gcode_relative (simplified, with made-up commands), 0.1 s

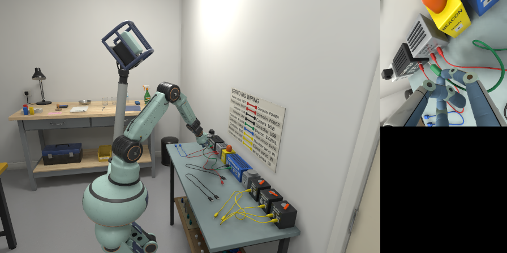R 533 349 109, 54 28 -79, -74 -28 -61, 14, tips 0 29 102, 8 -1 142, -8 -2 142. Base. Camera -16 -1162 795, 25 92 -32, 97 -25 3

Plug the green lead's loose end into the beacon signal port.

G91 G1 X6.8 Y-13.6 Z-6.9 A-0.3 B0.7 C-4.0 S13.4
